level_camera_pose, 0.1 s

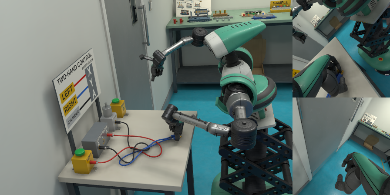R -52 794 1886, -26 97 1, 6 0 100, 14, tips 17 27 107, 17 68 108, 7 43 74, -10 40 66, -21 39 60. L 60 885 1345, -5 100 2, -30 0 -95, 14, tips 17 -27 107, 17 -67 108, 6 -44 74, -10 -41 66, -22 -40 59. Base. Camera 892, -5 43 90, 99 12 0
R487698721474597501506500600014t500500500i500500500m500500500r500500500l500500500 L515721586495600502470500405014t500500500i500500500m500500500r500500500l500500500 B500500500

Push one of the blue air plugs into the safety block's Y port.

Rl500500499 L515723586495600502470500405014m500500499l500500499
